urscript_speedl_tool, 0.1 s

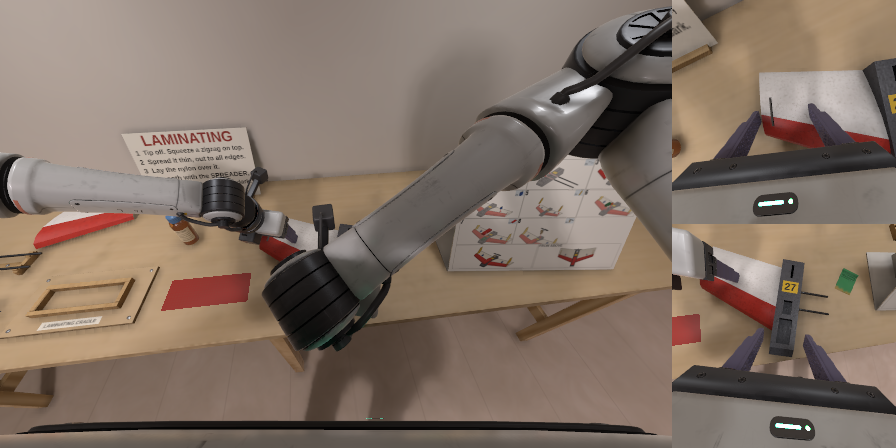R 1 401 197, 8 88 47, 99 0 -17, 74. L -162 477 376, 7 90 44, 98 1 -17, 89. Base. Head 0 49. Camera 507, 0 75 66, 100 0 0

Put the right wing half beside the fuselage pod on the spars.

speedl(in_tool([0.000, 0.000, 0.000, 0.00, 0.00, 0.00]), a=5) # right
rq_move(107) # right
speedl(in_tool([0.000, 0.000, 0.000, 0.00, 0.00, 0.00]), a=5) # left
rq_move(78) # left
set_base([0.000, 0.000, 0.00])
set_head([0.00, 0.00])
